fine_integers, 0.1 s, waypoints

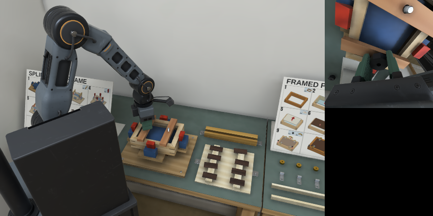R 80 -326 137, -1 0 -100, -96 26 1, 33. Base. Camera -705 49 882, 68 -40 -61, -53 -85 -4
7968,-32560,13709,19041,-24927,-97,3279,0,0,0

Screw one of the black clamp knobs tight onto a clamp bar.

8091,-32551,13693,5571,-30901,-126,0,27,0,-10
